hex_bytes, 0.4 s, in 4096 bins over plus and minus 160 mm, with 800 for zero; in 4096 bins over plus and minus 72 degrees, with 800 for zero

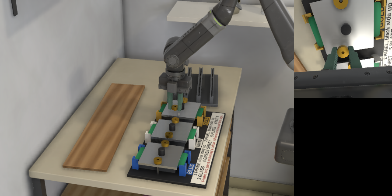R 83 865 1568, 0 100 0, 93 1 -37, 24. Base. Camera 948, -1 47 88, 100 2 0

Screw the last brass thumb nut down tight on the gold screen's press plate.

7D48A07F07FA7FC7BCFFF800800800
